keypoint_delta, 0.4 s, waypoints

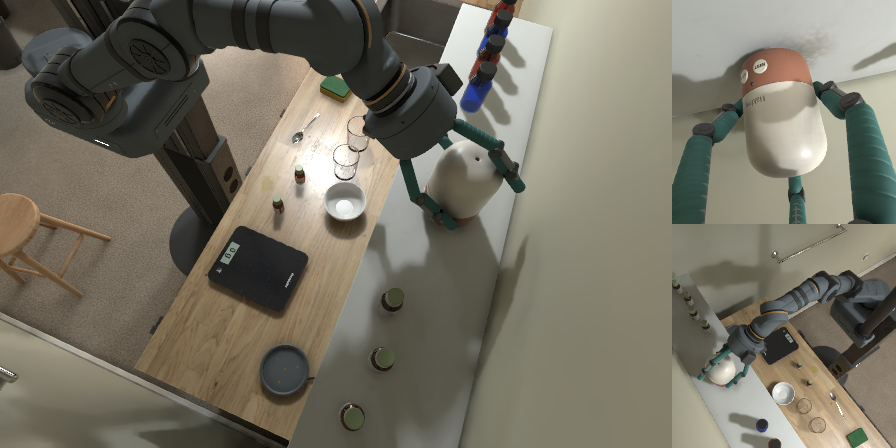R 220 476 269, 70 65 -29, 3 39 92, 104. Camera 959, 3 91 41, 100 -3 0

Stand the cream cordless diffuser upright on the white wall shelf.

R499508500501504508500497492
